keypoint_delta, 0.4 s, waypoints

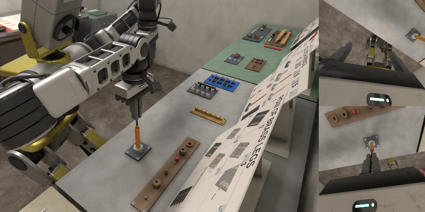R -59 400 503, 0 100 0, -57 0 -82, 4. L -36 343 759, 0 100 0, -28 0 -96, 110. Base. Camera 562, 1 59 81, 100 -2 0

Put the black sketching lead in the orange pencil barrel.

R500528500515500521485500479 L500500500 B500500500
